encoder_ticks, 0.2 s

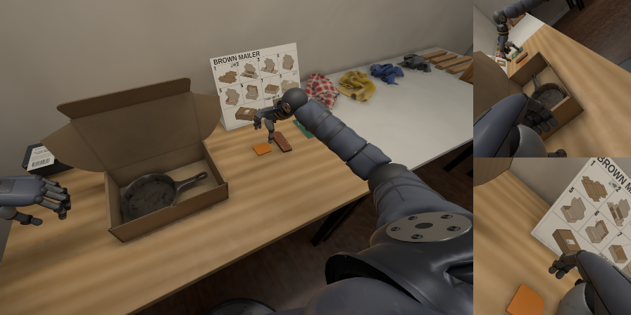R joints 32 50 -23 93 45 -70 18, 600 -385 870, 0 -1 -100, 100 0 0, 74, tips 15 2 124, 24 91 125, 6 91 126, -10 40 66, -21 39 60. L joints 44 46 -26 93 93 -99 -60, 497 262 943, 0 0 -100, 5 100 0, 33, tips 14 -23 124, 20 -71 125, 4 -71 125, -13 -72 122, -28 -74 109. Torso joints 670. Base. Head -26 48. Camera 121 -35 1380, 60 -29 -74, -44 -90 0
2414,2616,1785,3101,2560,1255,2251,74,15,2,124,24,91,125,6,91,126,-10,40,66,-21,39,60,2552,2573,1752,3107,3110,919,1368,33,14,-23,124,20,-71,125,4,-71,125,-13,-72,122,-28,-74,109,670,0,0,2048,1751,2594

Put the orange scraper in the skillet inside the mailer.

2404,2613,1783,3096,2554,1268,2250,74,15,2,124,24,92,125,6,91,126,-10,40,66,-21,39,60,2552,2573,1752,3107,3110,919,1368,34,15,-23,125,20,-71,125,4,-71,125,-13,-72,122,-28,-74,109,670,0,0,2048,1752,2595
